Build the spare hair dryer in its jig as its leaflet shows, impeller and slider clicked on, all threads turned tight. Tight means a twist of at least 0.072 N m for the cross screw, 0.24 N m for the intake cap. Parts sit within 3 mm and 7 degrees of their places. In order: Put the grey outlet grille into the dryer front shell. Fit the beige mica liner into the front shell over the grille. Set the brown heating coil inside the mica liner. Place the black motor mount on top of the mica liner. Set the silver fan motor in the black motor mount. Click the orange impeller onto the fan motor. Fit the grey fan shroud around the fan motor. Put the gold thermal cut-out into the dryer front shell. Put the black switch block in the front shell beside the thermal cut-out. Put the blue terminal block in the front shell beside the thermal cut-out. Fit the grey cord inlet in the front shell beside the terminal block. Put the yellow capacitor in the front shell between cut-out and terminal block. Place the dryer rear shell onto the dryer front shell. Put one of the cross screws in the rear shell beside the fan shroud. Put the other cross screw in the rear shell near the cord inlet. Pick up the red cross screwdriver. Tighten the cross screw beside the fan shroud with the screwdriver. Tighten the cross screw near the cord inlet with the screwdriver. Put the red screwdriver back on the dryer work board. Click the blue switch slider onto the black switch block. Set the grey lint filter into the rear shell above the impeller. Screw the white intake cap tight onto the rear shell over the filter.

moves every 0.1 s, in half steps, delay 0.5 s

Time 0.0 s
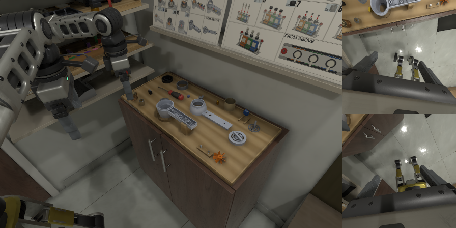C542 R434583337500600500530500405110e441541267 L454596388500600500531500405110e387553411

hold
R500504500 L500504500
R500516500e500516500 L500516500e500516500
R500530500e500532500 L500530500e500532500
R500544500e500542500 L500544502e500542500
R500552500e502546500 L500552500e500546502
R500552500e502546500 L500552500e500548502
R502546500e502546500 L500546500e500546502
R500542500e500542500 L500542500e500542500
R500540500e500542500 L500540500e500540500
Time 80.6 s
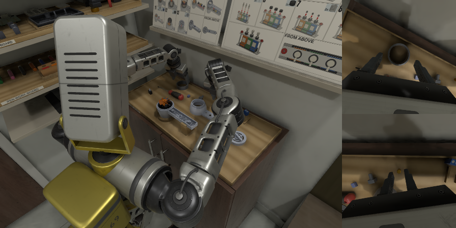C542 R546660445515596521582500442029e535606361 L502656489520594529582500443086e433604430

L502510504
hold
hold
L500500500500502500478
hold
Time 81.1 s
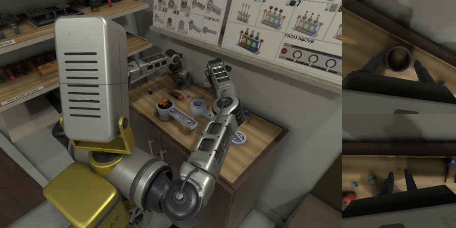C542 R546660445515596522582500442029e535606361 L504665492520594529582500443086e438610429

L500500500500500500500
hold
hold
L500500500500500500494
hold
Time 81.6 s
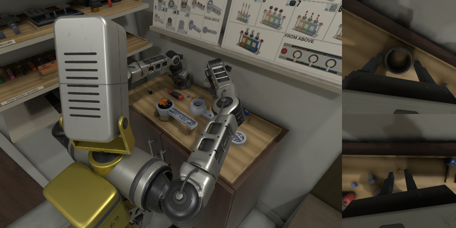C542 R546660445515596522582500442029e535606361 L504666492521594529582500442068e438611429

hold
L494474488
L488450472
L479436448e434432513
L473442428
L465442412
L461444398
L459444390e428440489
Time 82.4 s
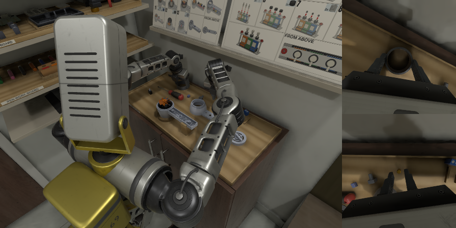C542 R546661445515596521582500442029e535606361 L503662490521593529582500442068e433606430

L459446388e438444483
L457454388e444454483
L457464386e450464483
L459478394e460470482
L465490410
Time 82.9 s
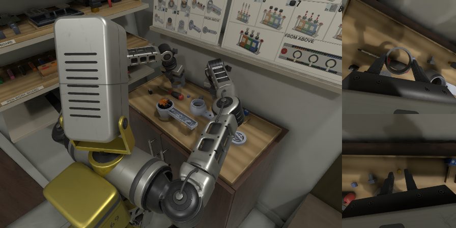C542 R546660445515596522582500442029e535606361 L495646468521593529582500442068e413589430

L475500434
L486504456
L492506476
L496508488
L500508496
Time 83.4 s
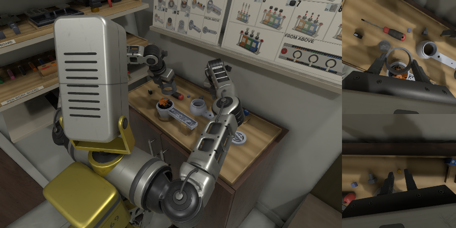C542 R546660445515596522582500442029e535606361 L484637440521593529582500442068e400579426

L500506498
L500504500
hold
hold
L500502500
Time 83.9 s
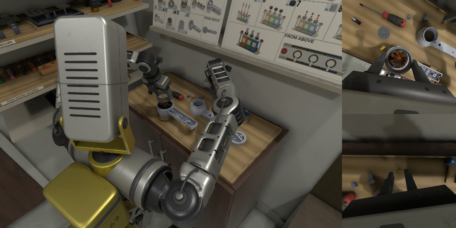C542 R546660445515596522582500442029e535606361 L481638431521594529582500442068e398579425

L500516500
L500532500
L500538500
L500534498
L502522500
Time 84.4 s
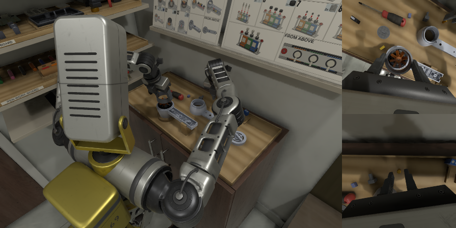C542 R546660445515596522582500442029e535606361 L481639431521594529582500442068e398579426

hold
L500502500
L498502500
hold
hold
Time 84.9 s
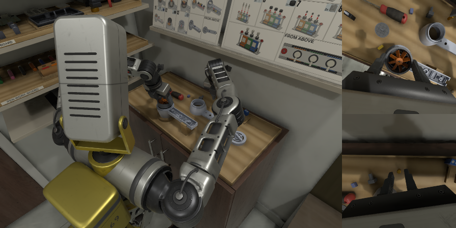C542 R546660445515596522582500442029e535606361 L481647431521594529582500442068e400582427

L500500498
L502502498
L502506498
L500508500e504496498
hold
hold
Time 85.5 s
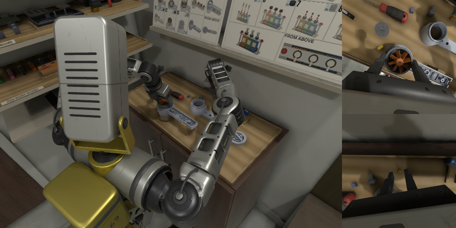C542 R546660445515596522582500442029e535606361 L481647431521594529582500442068e400582428

hold
L500502502500500500511
hold
hold
L500500500
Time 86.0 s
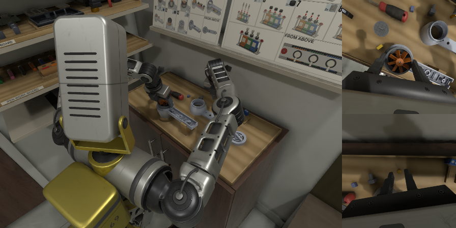C542 R546660445515596522582500442029e535606361 L481649431521594529582500442068e400582427

R500502502 L500494500
R502510502 L500472498
R502518504 L500450500
R504518504 L498450504500496500500
R502512502500500500479 L492466514498490502460
L484484532494478504460
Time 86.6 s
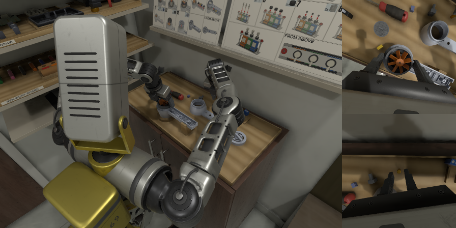C542 R546661445515596522582500442029e534606361 L481648431521594529582500442079e400582427

L477494548492468504462
R500500502 L471502556490464506500e496502500
L471504556490464506500
L473510554490464504500
L473520554490462502500
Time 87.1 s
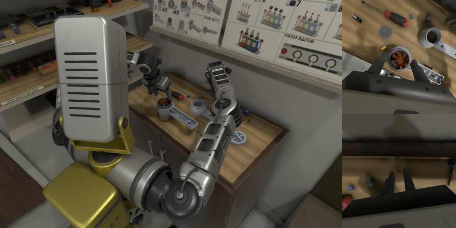C542 R547664446515596521582500442011e534608362 L479638434517594528586500449040e398579426

L469530560488458502500
L465534568486452502500
L465538574484450500500
L465538574486450498500e508522512
L465538574486448496500
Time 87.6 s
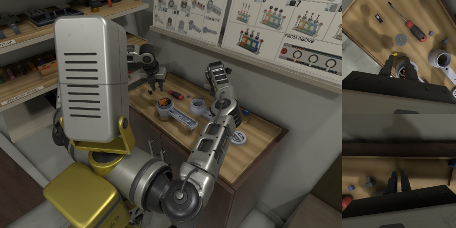C542 R547664446515596522582500442011e534608362 L472641449505597523598500481030e398582427

L469536572486450496500
L473532562488458496500
L479526550492466496500
L484516534496476496500
L490510520498486498500
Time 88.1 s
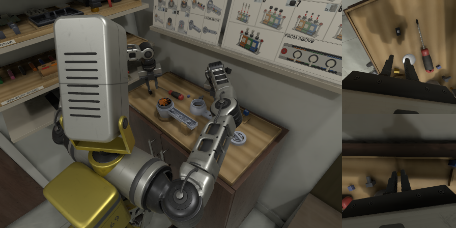C542 R547664446515596522582500442011e534608362 L462650468498600509596500527030e399589431

L496504512500492498500
L498502506
hold
L500500500500500500500
hold
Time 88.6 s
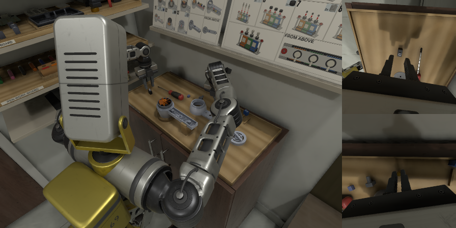C542 R547664446515596522582500442011e534608362 L457657480500600500585500553030e402595433

hold
R498490492500504500500
R494480484500512500500
R490476464500528500500 L500500500
R483480446500544500500
R479480432500556500500
R475476428500560500500
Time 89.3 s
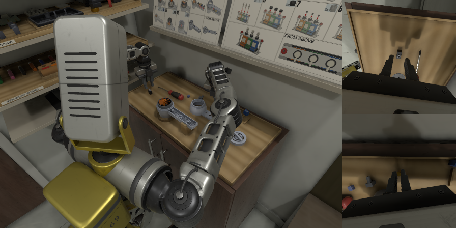C542 R546664446515596521582500442011e534608362 L456657481500600500584499555030e402596433

R465472432498562502500
R455470440498564502500e494456486
R441470455498564500500
R432470465500564500500
R426472473500564500500
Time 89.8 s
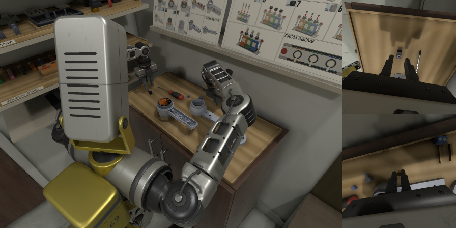C542 R542658433523596516556500417011e543597353 L456657481500600500584500554030e402596433

R426472475500562500500
R426472477498562502500
R424472477500562502500
R424478477500562500500
R426484477500560500500
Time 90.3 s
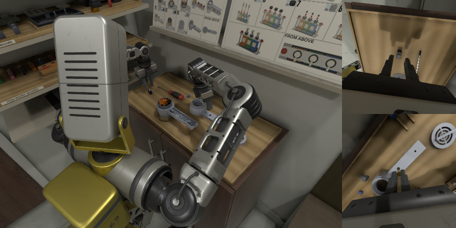C542 R528650420527596501501501400011e537588353 L456657481500600500584500554030e402596433

R438492483500552500500e466488510
R452498487500540500500
R468506490500526500500
R480512494500516502500
R490514498
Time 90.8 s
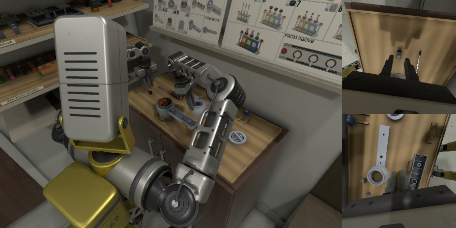C542 R508643413523596486447500415011e527584357 L456657481500600500584500554030e402596433

R496512500500502500500
R500508500
R500504500
R500502500
hold
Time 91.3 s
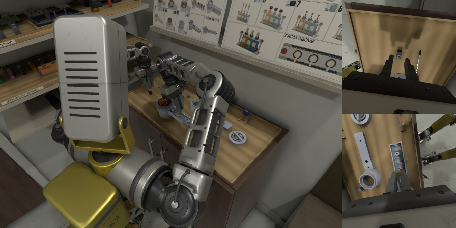C542 R498644411518596480425500434011e523583359 L456657481500600500584500554030e402596433

hold
hold
R502508500
R502516502
R502514502
R500508502
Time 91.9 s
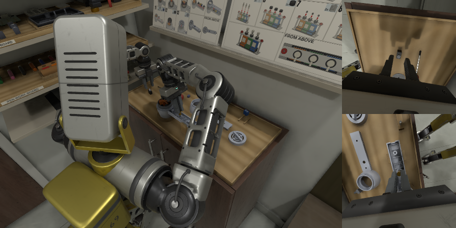C542 R497646411518596480425500434011e523584359 L456657481500600500584500554030e402596433

hold
R498502500
hold
R498502500
R500502500
hold
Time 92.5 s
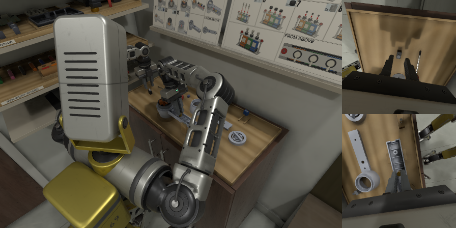C542 R498648411518596480425500434011e523585360 L456657481500600500584499554030e402596433

R500504500
hold
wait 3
R500504500
R500506500
R500506502
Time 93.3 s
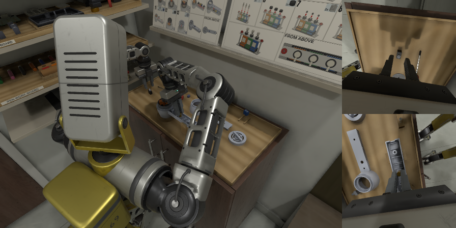C542 R498649411518596480425500434011e523585360 L456657481500600500584500554030e402596433

R500504502
hold
R500502500
hold
hold
R502500500500500500511
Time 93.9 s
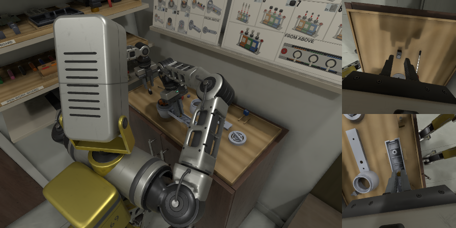C542 R498650411518596480425500434011e523586360 L456657481500600500584499554030e402596433

hold
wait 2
R500496500 L500502500
R506480498 L500518500500494500500
R518464494502500502500 L502534500500490500500e500524508
R550470481506500506500 L502534500
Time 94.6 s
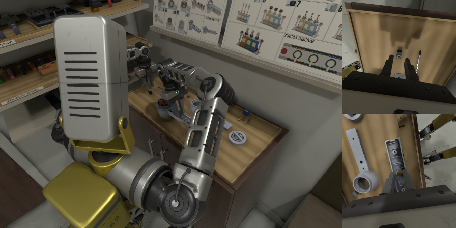C542 R498650411518596480425500434022e523586360 L456657481500600500584500554030e402596433

R582486469508500508500 L500524500500496500500
R606494459510500510500 L500514500
R614496457512500510500e591494415 L500510500500500500479
R616498455512500510500e583500409
R616498455512500510500e575510409
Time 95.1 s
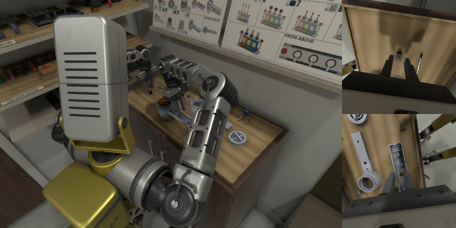C542 R503645409516597482425500434022e528583356 L457662481500600500581500558030e402599434

R616498455512500510500e567518409
R612496457510500510500e555522415
R592498465508500508500e539522434 L500500500500500500495
R566500475506500506500e523516454 L500500500500500500504
R534500488
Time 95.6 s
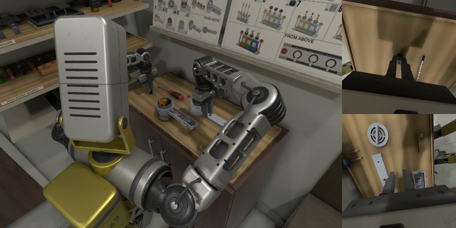C542 R533644398507600493425501434022e552583333 L457665481500600500581500559013e402600435

R512498496
hold
hold
hold
hold
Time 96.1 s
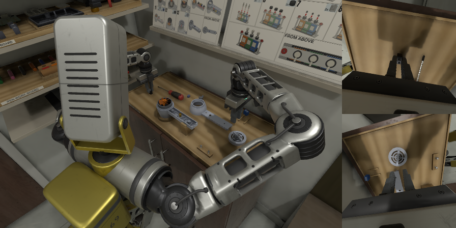C542 R554644390500600500425500434022e561587318 L457665481500600500581500559013e402600435

L506480488
L516460472500498500500
L531446446
L545442421498496500500e502458488
L551436407e512452486
L553434403500496502500
L553436403500496500500
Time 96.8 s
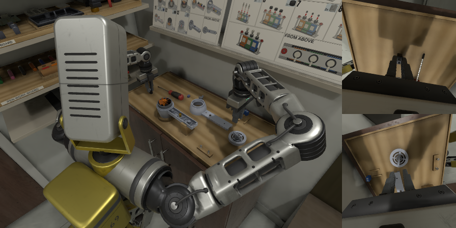C542 R554643390500600500425500434022e561587318 L458660478500600500581499559013e401598434

L555440403498496500500
L557450399498496500500e536460480
L559464395498496500500e544462478
L561482391500496500500e548470477
L561500393500496500500e554478479
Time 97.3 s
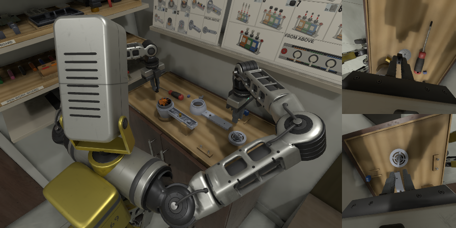C542 R554644390500600500425500434022e561587318 L471644455500600501579499562013e403587430

L553520409e550488485
L539536430498498500500e542498492
L524540458498498498500
L512534480
L504524494
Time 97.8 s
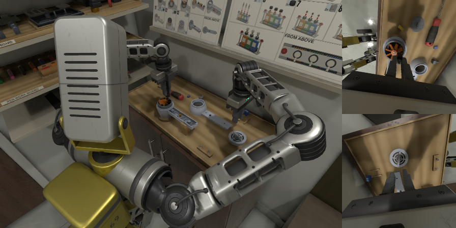C542 R554643390500600500425500434022e561587318 L487636427500600501576500565013e416578424

L502516498
L500510500
L500506500
L500504500
hold
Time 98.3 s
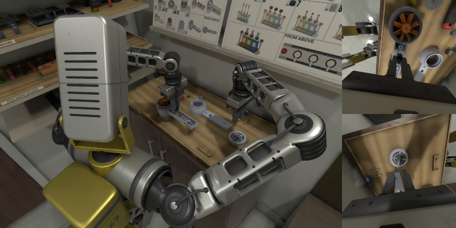C542 R554643390500600500425500434022e561587318 L493645416500600500575500566013e422579424

hold
hold
L500510500
L500518500
L500516500
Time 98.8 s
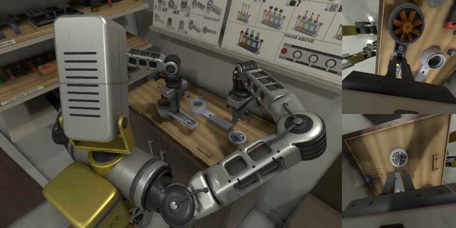C542 R554643390500600500425500434022e561587318 L494646416500600500575500566013e423580424

L500510502
hold
hold
hold
L500502498
hold
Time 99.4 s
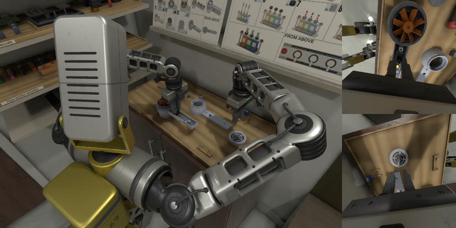C542 R554643390500600500425500434022e561587318 L494649416500600500575500566013e423581425

hold
L500506500
L500508500
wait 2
L500500500
hold
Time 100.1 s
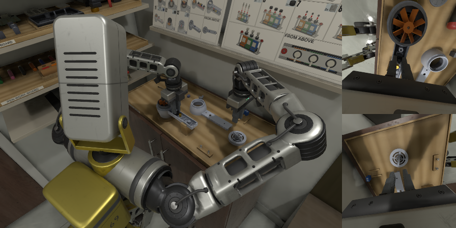C542 R554643390500600500425500434022e561587318 L493650416500600500575500566013e423581425

L500500500500500500511
hold
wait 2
L500496500
L500472500
L498448498
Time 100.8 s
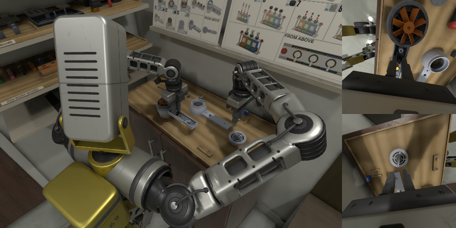C542 R554643390500600500425500434022e561587318 L493651416500600500575500566024e423581425

L490456484
L478478468e482478490
L468498456e478480490
L465506452
L478506468
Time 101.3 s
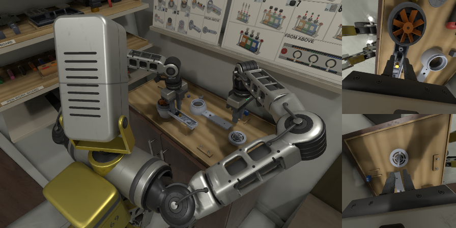C542 R554643390500600500425500434022e561587318 L493645416500600500575500566024e422579424

L492502488
hold
hold
B500500499
B500500492
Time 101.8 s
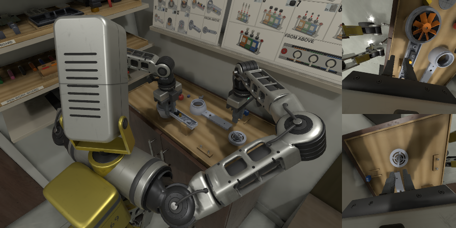C542 R554643390500600500425500434022e561587318 L486643406500600500575499566024e417575422

B500500478
R502500498 B500500462
L502500498 B500500449
B500500439
R500500498 B499500432
B499500428
